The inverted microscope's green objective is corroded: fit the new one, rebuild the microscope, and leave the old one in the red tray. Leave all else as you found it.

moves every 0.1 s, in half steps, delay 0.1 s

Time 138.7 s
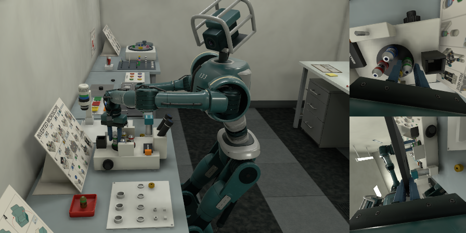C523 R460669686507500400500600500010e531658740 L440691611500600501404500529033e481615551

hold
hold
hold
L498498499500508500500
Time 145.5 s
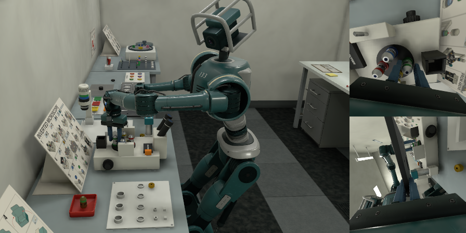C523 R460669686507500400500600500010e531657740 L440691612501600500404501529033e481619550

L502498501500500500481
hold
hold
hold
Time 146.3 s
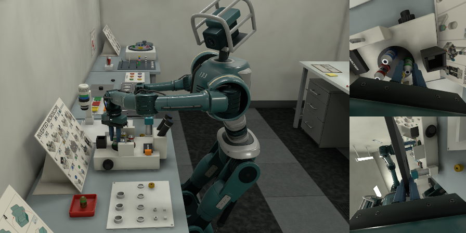C523 R460669686507500400500600500010e531657740 L440691612500600500419500558023e481620550

L500498500502604501500
L500498500502606501500
L501498498502606501500e500500497
L501498498502604501500
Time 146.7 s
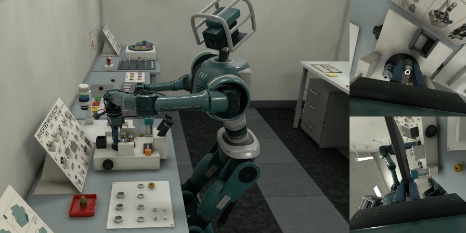C523 R460670686507500400500600500010e531658740 L440691612500600500485500599023e481620550

L500498497502604501500e501498498
L500498497503604500500
L500498497503604500500
L501498496502604501500e501500493
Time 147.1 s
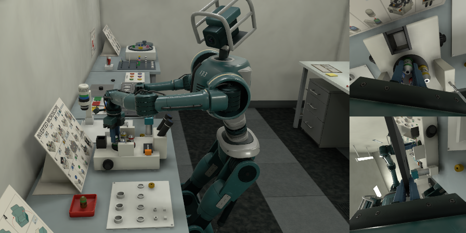C523 R460670686507500400500600500010e531657739 L440691612500600500560500580023e481620550

L501498496503604500500
L499498494503604500500
L499498494503606500500e501498496
L499498494503604500500
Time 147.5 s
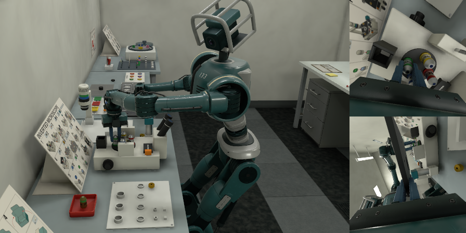C523 R460669687507500400500600500010e531657740 L440691612500600500599500514023e481620550

L499498494503604500500
L498498493501606498500e500498500
L496498495500604500500
L496498495502604501500
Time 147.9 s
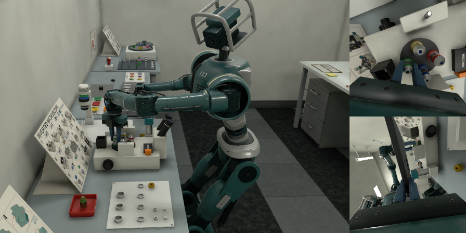C523 R460669686507500400500600500010e531656739 L440691612500600500573500431023e482620550

L496498495502604501500
L496498495502602501500e498498499
L496498495502604501500
L495498496502606501500
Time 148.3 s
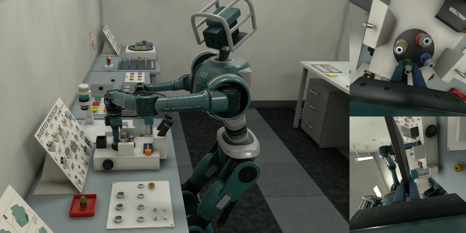C523 R460670686507500400500600500010e531657740 L441691612500600500513500401023e482621550

L495498496502606501500e499494502
L500498497502608501500
L502498497502600501500
L501498496502564501500
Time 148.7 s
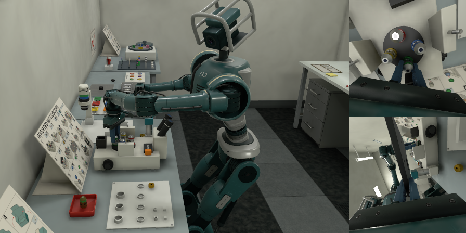C523 R460669687507500400500600500010e531657740 L440691612500600500441500419024e481621550

L499498494500526500500
hold
hold
L499498494500500500511
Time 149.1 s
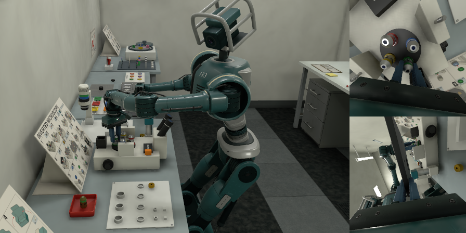C523 R460669686507500400500600500010e531657740 L440691612500600500433500426023e482621550

hold
hold
L502500501
L502498501
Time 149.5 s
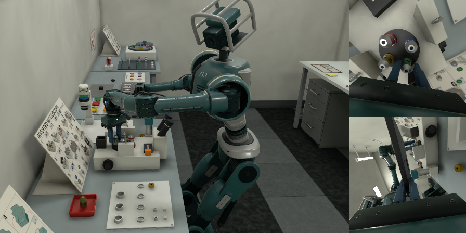C523 R460669686507500400500600500010e531657739 L440691611500600500433500426034e482621550

L502480501
L503458500500498500500
Re498506496 L504432498500488500500e502460491
L505416496500472500500e502450491
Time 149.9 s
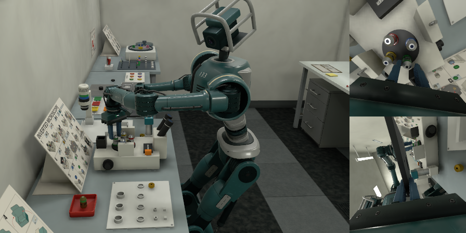C523 R460669686507500400500600500010e531657740 L440682612500600500436500424034e482616549

L505416494500446500500e504454488
L508428493500426500500e505464486
L509442492500420500500e505466491
L509450492500422500500e506470489
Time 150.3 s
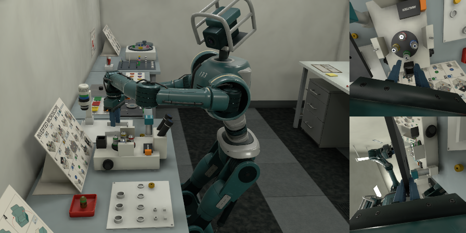C523 R460669686507500400500600500010e531657740 L441666610500600500480500402034e483607546

L508464493500440497500e505478494
L505476496500460497500
L501488498500480500500
hold
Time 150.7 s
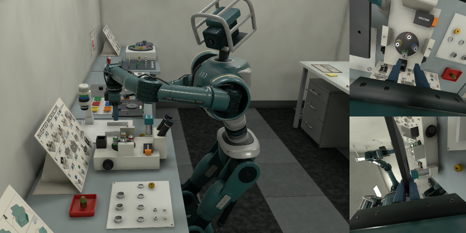C523 R460669686507500400500600500010e531657740 L442660609500600500513500401034e483604545

L501500498
hold
R501494498
R502494491
R504494482
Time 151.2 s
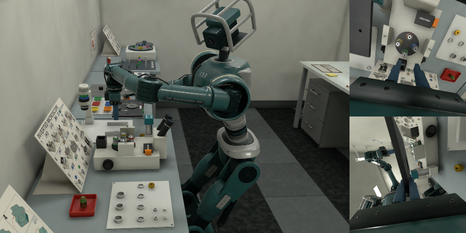C523 R460669686507500400500600500010e531657740 L442661609500600501513501401034e483604545

R505496471
R503496460e504520488
R504494450e505530481
R504494442e503530480
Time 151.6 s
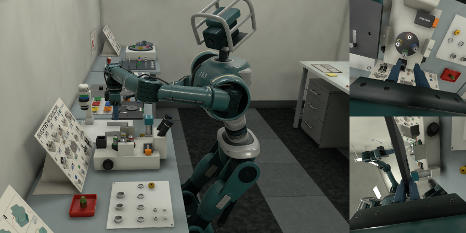C523 R461670677507500400500600500010e532660738 L442661609500600501513501401034e483604545

R506494436e502526481
R508494435e499524482
R508494435e498524480
R507496432e496524479
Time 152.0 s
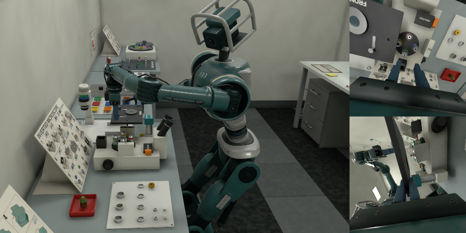C523 R462670663507500400500600500010e532664735 L442661609500600501513501401034e483604545

R506494434e496526476
R508494435e492526474
R508494435e492526474
R508496435e491526473
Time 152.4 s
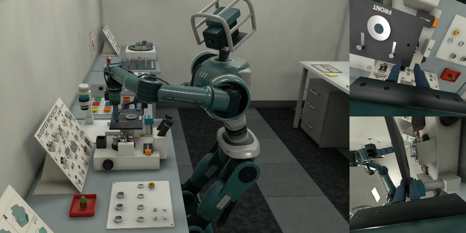C523 R464670649507500400500600500010e530668731 L442661609500600501513501401034e483604545

R505496435e489526471
R505496438e488524470
R506500449e492524471
R505506461e495522474
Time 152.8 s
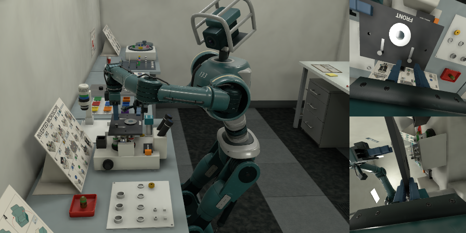C523 R465670636507500400500600500010e527672726 L442661609500600501513501401034e483604545

R504508472e497518478
R501506483e501514483
Re501510488
R501496498e503508492
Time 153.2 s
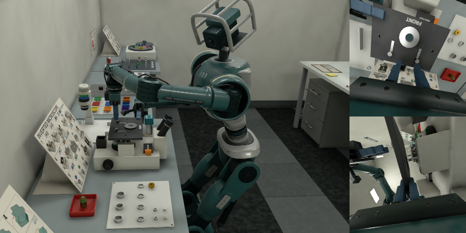C523 R465673632507500400500600500010e527673724 L442661609500600501513501401034e483604545

Re503508492
Re503508492
Re503508492
Re503506492
Re503506492
Re503508492
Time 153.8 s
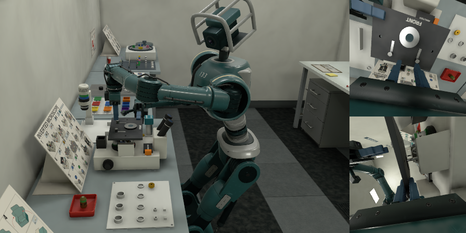C523 R465673632507500400500600500010e527673724 L442660609500600501513501401034e483604545

R501494498e502508494
R500492497493500499500e502506494
R501494498e502506491
R501502498494500501500e503508492
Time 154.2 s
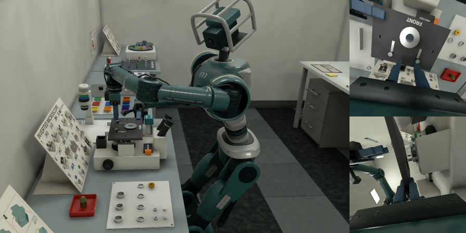C523 R465673631507500400502600500010e527673724 L442660609500600501513501401034e483604545

R501508498494500501500e505510491
R500508500e505510491
R500510500e506510489
R501512498e507512488
